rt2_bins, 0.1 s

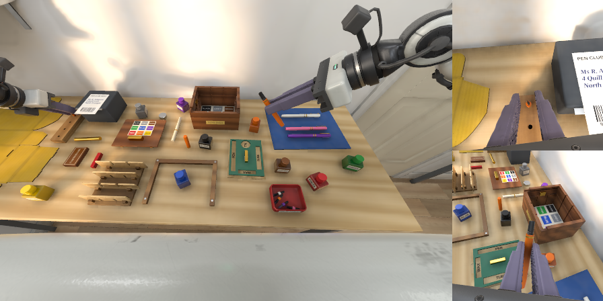R 467 -123 181, 30 64 -71, 91 -42 0, 12. L 608 619 40, 57 4 -82, 7 -100 0, 26. Base. Head 0 56. Camera 141 0 451, 56 0 -83, 0 -100 0

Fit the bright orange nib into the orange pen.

0 128 128 128 128 128 128 255 128 128 128 128 128 128 255 128 128 128 128 128
